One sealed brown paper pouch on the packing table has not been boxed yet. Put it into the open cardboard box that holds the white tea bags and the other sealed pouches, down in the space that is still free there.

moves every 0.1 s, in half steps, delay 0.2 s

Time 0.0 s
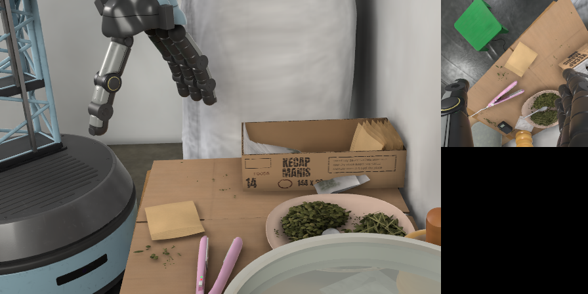C524 R473576464500600500573500568153t500408676i530590678m500590678r470590678e423421523

hold
Re509500507
Re521500515
Re530500524
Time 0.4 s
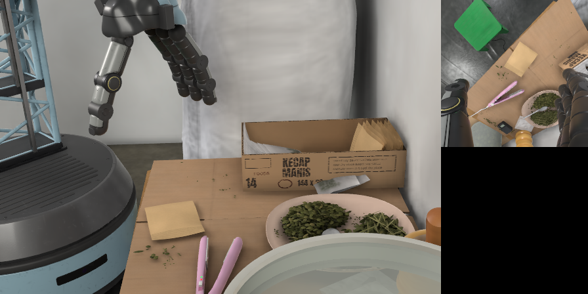C524 R473576464500600500573500568153t500408676i530590678m500590678r470590678e423421523

Re532502525
Re535502527
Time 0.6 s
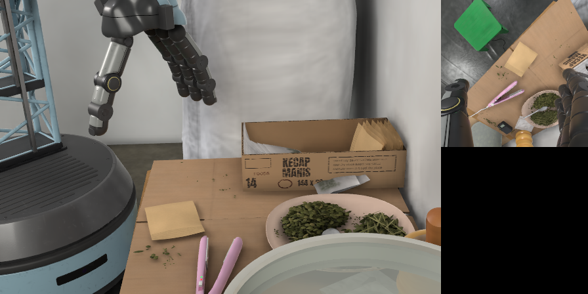C524 R473576464500600500573500568153t500408676i530590678m500590678r470590678e425421525

Re535502527
Re535504527
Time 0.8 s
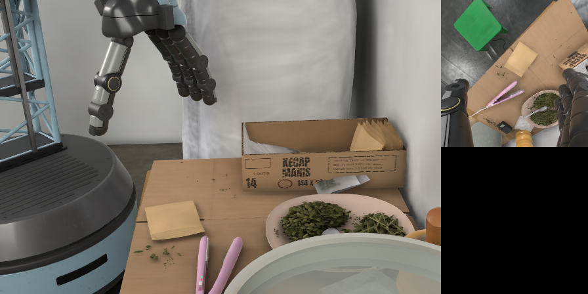C524 R473576464500600500573500568153t500408676i530590678m500590678r470590678e428421527

Re535506527
Re535506527
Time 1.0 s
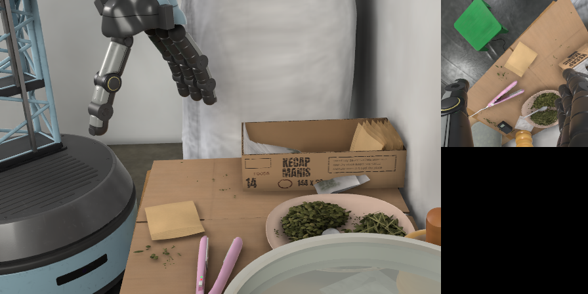C524 R473576464500600500573500568153t500408676i530590678m500590678r470590678e431421530

Re537508527
Re537508529
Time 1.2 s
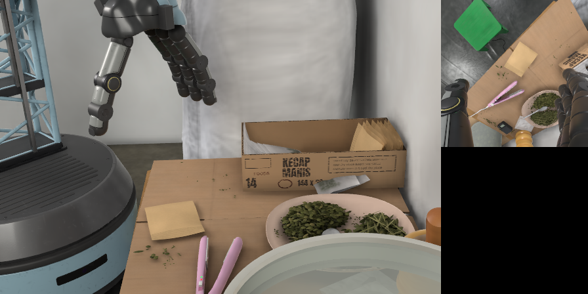C524 R473576464500600500573500568153t500408676i530590678m500590678r470590678e435422532

Re537510529
Re535512529
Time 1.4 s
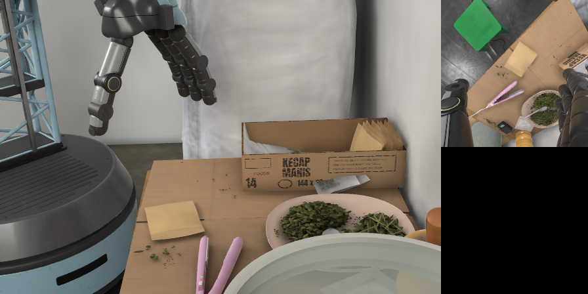C524 R473576464500600500573500568153t500408676i530590678m500590678r470590678e438423535

R494510499502502498500t500503500i500496500m500496500r500496500e520512511
R486524500503506493500t500507500i500493500m500493500r500493500e498510486
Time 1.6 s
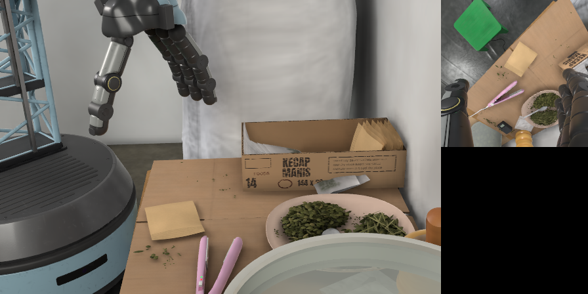C524 R473576464500600500573500568153t500408676i530590678m500590678r470590678e442423538

R477538497506510487500t500510500i500491500m500491500r500491500e475508457
R473550498509514482500t500510499i500490499m500490499r500490499
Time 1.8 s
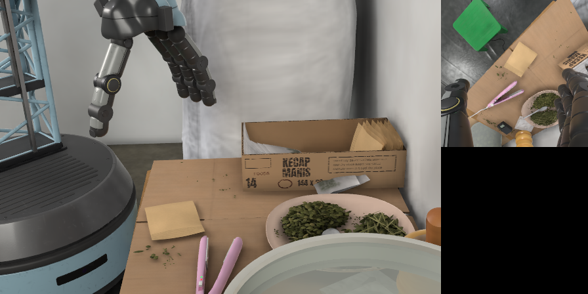C524 R473577464501600501574499568153t500410676i530587678m500587678r470587678e444425540

R469558499513518478500t500509499i500490499m500490499r500490499
R469562499514520474500t500507500i500490500m500490500r500490500e434522413
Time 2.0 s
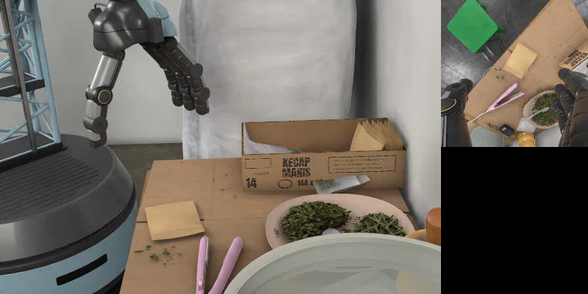C524 R471581464506600503576494565142t500416676i530581679m500581679r470581679e442426536

R471560498514520472500t500507500i500490500m500490500r500490500e430526412
R475560498514520472500t500507500i500489500m500489500r500489500e425532410
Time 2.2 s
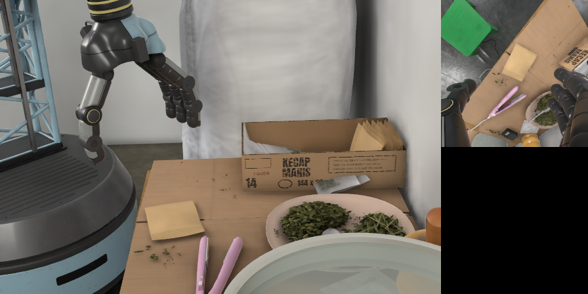C524 R468586464511599506579488560132t500421676i530576678m500576678r470576678e438427529

R478560499514520472500t500507500i500495500m500495500r500495500
R480562499514520472500t500508499i500495500m500495500r500495500
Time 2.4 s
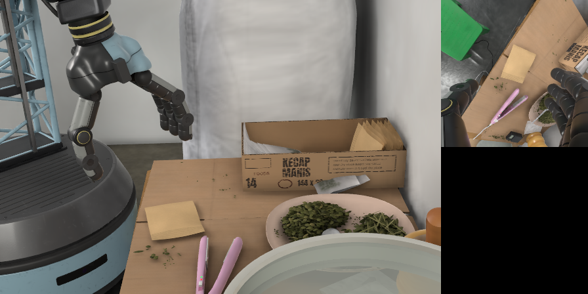C524 R465594464523597510581475553120t500425676i530568678m500568678r470568678e432430521

R484562499514520472500t500508499i500496500m500496500r500496500
R486562498516520471500t500500501i500497500m500497500r500497500
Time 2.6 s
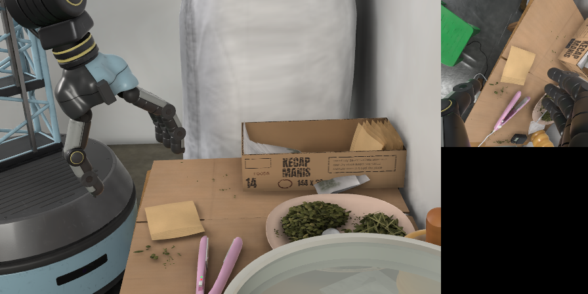C524 R463600463533594512582466545112t500429676i530564678m500564678r470564678e424433512

R490566500516520471500t500510501i500491500m500491500r500491500e408574417
R494570501514520472500t500501500i500499500m500499500r500499500e432584428
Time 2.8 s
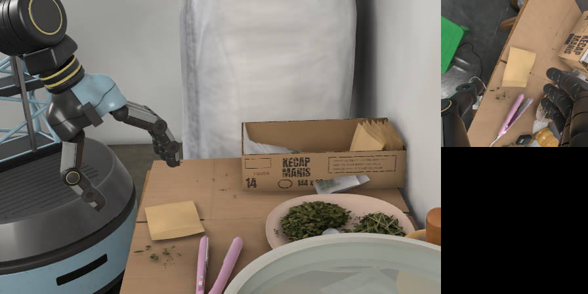C524 R462606463542590514582456538104t500434676i530562678m500562678r470562678e416438503

R502572502512520472500t500503499e461588441
R506572499510518476500t500500499e480588452
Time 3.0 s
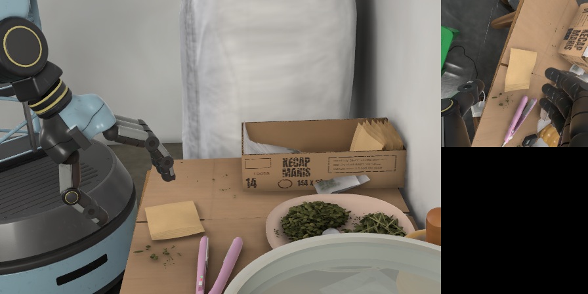C524 R461613463551585516579447530098t500436677i530558678m500558678r470558678e407445494

R510566500507512483500e494580464
R512556500
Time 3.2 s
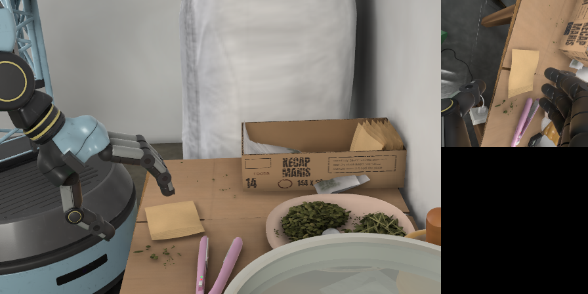C524 R462620463559579516576439522100t500437676i530559678m500559678r470559678e403454489

R512536500
hold
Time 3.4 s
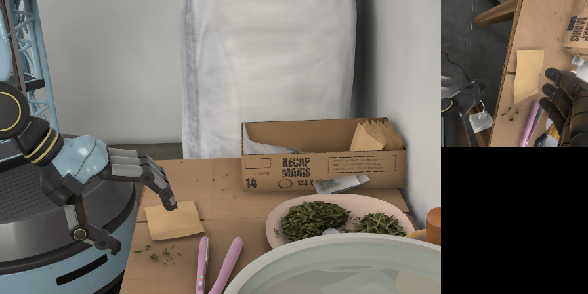C524 R462625463562577516574436518100t500437676i530560678m500560678r470560678e403462485

R502502500
hold
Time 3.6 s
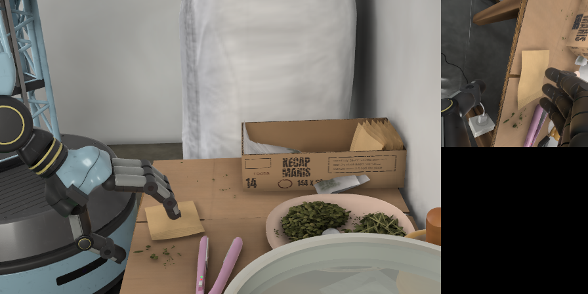C524 R464630463563576516573435518099t500437676i530560678m500560678r470560678e403467483

hold
R500500500
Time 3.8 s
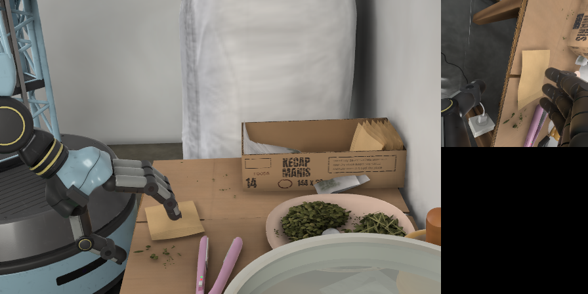C524 R464630463564576515573435518099t500437676i530560678m500560678r470560678e403467483

R500504498500502502500
R502508498
R504510497499502504500
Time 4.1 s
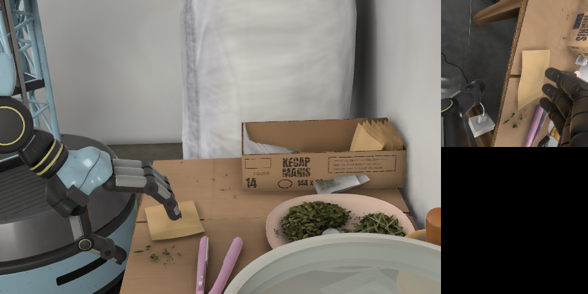C524 R464630463564576515574435518099t500437676i530560678m500560678r470560678e403467483

R501512496499500504500
R502512498499500504500
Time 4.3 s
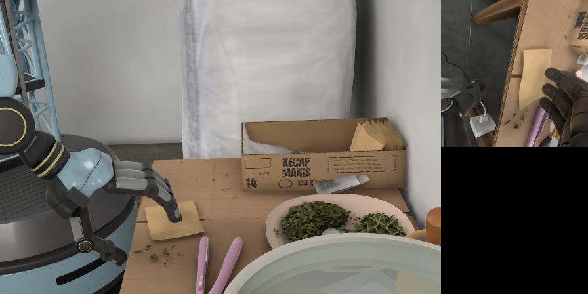C524 R464631463563576515574435517099t500437676i530560678m500560678r470560678e404467483

R500514498
R500512500
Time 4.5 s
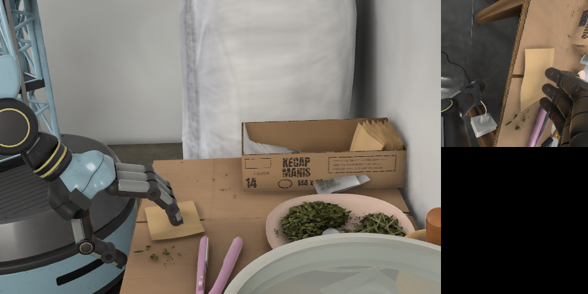C524 R464631463562577514575436517099t500437676i530560678m500560678r470560678e405468483

R500512500
R500512500
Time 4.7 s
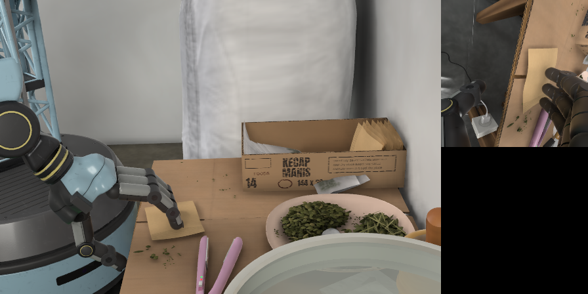C524 R464633462561578514576437518099t500437676i530560678m500560678r470560678e405469483

R500512500
R500512500
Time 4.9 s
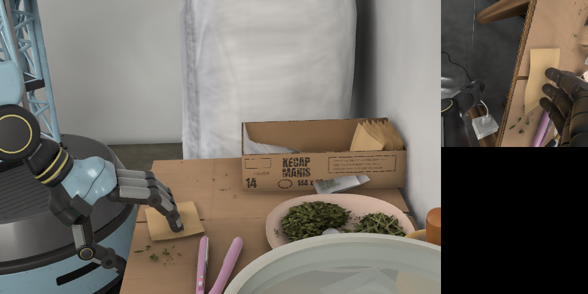C524 R464634462561578514576437518099t500437676i530560678m500560678r470560678e405470483

R500512500
R500500500
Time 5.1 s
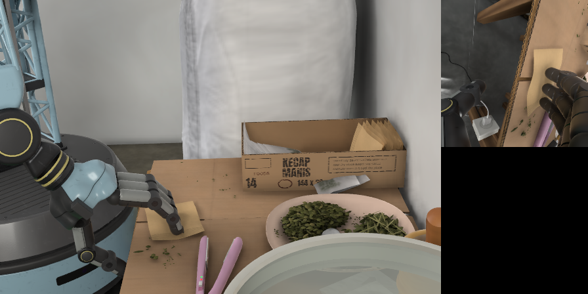C524 R464636462561578514576437518100t500437676i530560678m500560678r470560678e405471482

hold
hold
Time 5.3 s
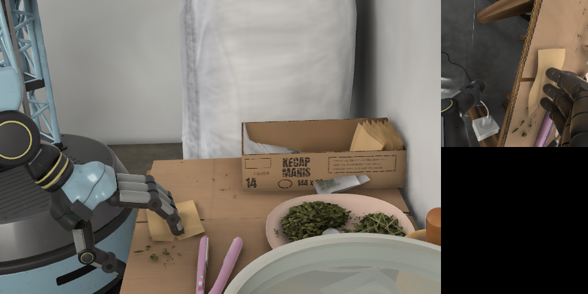C524 R464636462562577514575437518101t500437676i530561678m500562678r470562678e405472482

hold
hold
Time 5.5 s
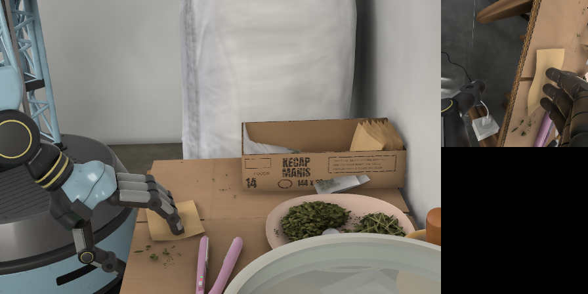C524 R464636462562577514575437518100t500437676i530561678m500561678r470561678e404472482

hold
R496496501500500498500t500503500i500498500m500498500r500498500
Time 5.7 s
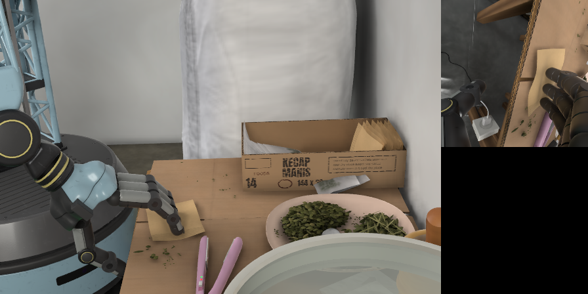C524 R464636462561578514576437518100t500437676i530561678m500561678r470561678e405472482

R490494502501500496500t500506500i500495500m500494500r500495500
R486492500501500496500t500509500i500491500m500491500r500491500e490498498
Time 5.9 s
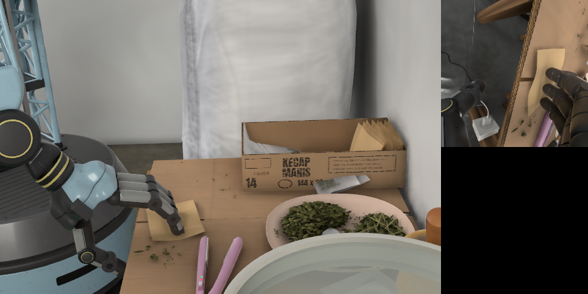C524 R464636462561578514576437518100t500437676i530561678m500561678r470561678e405471482

R488492500501500496500t500510500i500489500m500489500r500489500e502498502
R490492500501500494500t500508500i500489500m500489500r500489500e509498503
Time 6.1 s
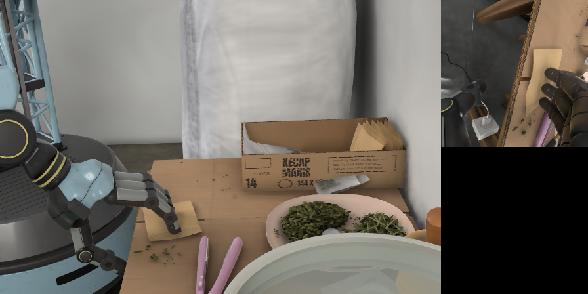C524 R463635463562577514575436517096t500440676i530559678m500559678r470559678e403471482

R488492500501500494500t500506500i500489500m500489500r500489500e506500501
R486492500501500494500t500506500i500488500m500489500r500488500e496500499
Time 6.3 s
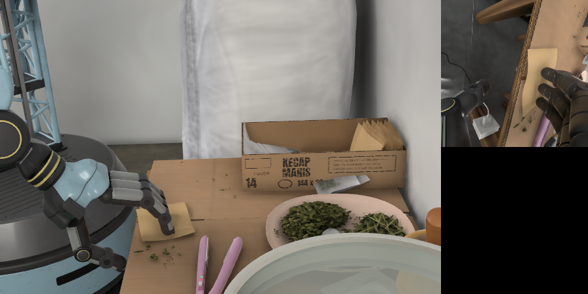C524 R462634463564575515574434517081t500446676i530551678m500551678r470551678e403471482

R488492502501500494500t500508500i500488500m500488500r500488500
R488492500t500511500i500488500m500488500r500488500e490500498
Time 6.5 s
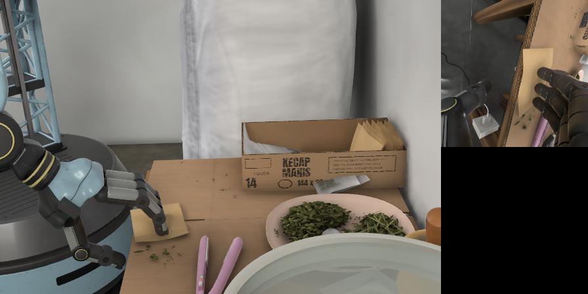C524 R461633462566574515572433517072t500450676i530545678m500544678r470545678e404471482

R488490500501500496500t500512500i500488500m500488500r500488500e500500500
R490490502503500493500t500512500i500488500m500489500r500488500e510500502
